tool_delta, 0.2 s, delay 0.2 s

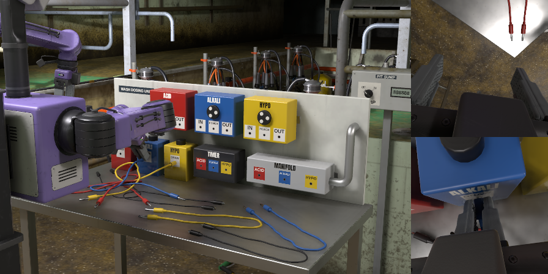R -227 532 2067, 32 79 53, 85 0 -52, 13. L -486 326 1976, -14 99 2, -11 0 -99, 94. Base. Camera 610, 0 22 98, 100 0 0

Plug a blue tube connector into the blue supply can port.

R510501509500503500487 L500497502499500500500 B500500500
